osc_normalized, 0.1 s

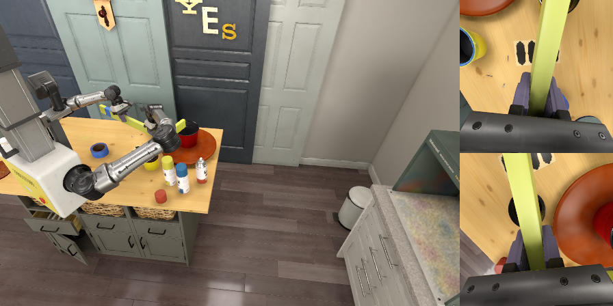R 544 -91 270, 0 33 -94, 100 -1 0, 20. L 546 127 271, -1 -32 -95, -100 1 0, 20. Base. Camera -318 -1105 1250, 65 36 -67, 51 -86 3

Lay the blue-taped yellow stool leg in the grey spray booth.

[0.000, 0.000, 0.000, 0.000, 0.000, 0.000, 1.00, 0.000, 0.000, 0.000, 0.000, 0.000, 0.000, 1.00, 0.090, -0.180, -0.051]
